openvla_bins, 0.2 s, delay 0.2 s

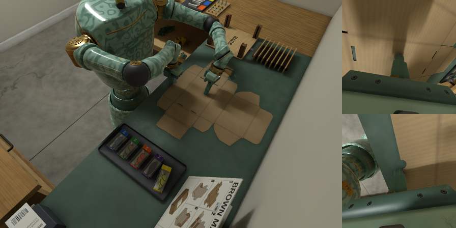R 0 -173 1094, -1 56 83, 81 49 -32, 0. L 184 -113 1049, -28 75 60, -52 40 -75, 0. Base. Camera 817, 0 -57 -82

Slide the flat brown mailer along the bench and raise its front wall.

130 122 117 128 128 128 1 128 128 128 128 128 128 1 128 128 128
